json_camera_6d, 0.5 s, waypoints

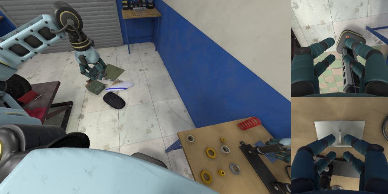R 692 294 531, -1 59 81, 41 74 -54, 14, tips 18 -15 131, 19 15 131, -19 15 131, -19 -15 131. L -231 -106 468, 0 58 81, 100 -3 2, 16, tips 18 16 131, 19 -16 131, -19 -16 131, -19 16 131. Base. Camera 1446, 0 -58 -81
{"right": {"position": [0.692, 0.294, 0.531], "rotation": [0.912, -0.329, 0.246, 0.410, 0.738, -0.535], "gripper": 0.014, "thumb": [0.018, -0.015, 0.131], "index": [0.019, 0.015, 0.131], "middle": [-0.019, 0.015, 0.131], "ring": [-0.019, -0.015, 0.131]}, "left": {"position": [-0.231, -0.106, 0.468], "rotation": [-0.036, -0.811, 0.583, 0.999, -0.030, 0.020], "gripper": 0.016, "thumb": [0.018, 0.016, 0.131], "index": [0.019, -0.016, 0.131], "middle": [-0.019, -0.016, 0.131], "ring": [-0.019, 0.016, 0.131]}, "base": [0.000, 0.000, 0.000]}

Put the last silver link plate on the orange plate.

{"right": {"position": [0.693, 0.310, 0.552], "rotation": [0.911, -0.339, 0.234, 0.412, 0.741, -0.530], "gripper": 0.014, "thumb": [0.018, -0.015, 0.131], "index": [0.019, 0.015, 0.131], "middle": [-0.019, 0.014, 0.131], "ring": [-0.019, -0.015, 0.131]}, "left": {"position": [-0.231, -0.105, 0.468], "rotation": [-0.036, -0.811, 0.584, 0.999, -0.031, 0.019], "gripper": 0.017, "thumb": [0.018, 0.016, 0.131], "index": [0.019, -0.017, 0.130], "middle": [-0.019, -0.016, 0.131], "ring": [-0.019, 0.016, 0.131]}, "base": [0.000, 0.000, 0.000]}
